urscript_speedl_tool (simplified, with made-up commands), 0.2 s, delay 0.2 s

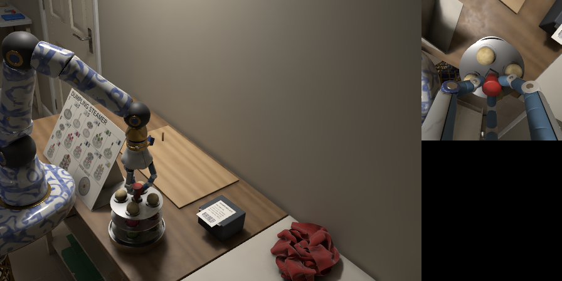R -154 803 974, 0 100 0, 66 0 -75, 29, tips 0 -22 146, 19 11 146, -21 12 146. Base. Camera 1861, 5 53 84, 100 -9 0

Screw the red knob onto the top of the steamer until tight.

speedl(in_tool([0.001, 0.002, 0.000, 0.00, 0.00, 1.97]), a=5)
rq_move(229)
set_thumb([0.000, 0.000, 0.000])
set_index([0.000, 0.000, 0.000])
set_middle([0.000, 0.000, 0.000])
set_base([0.000, 0.000, 0.00])
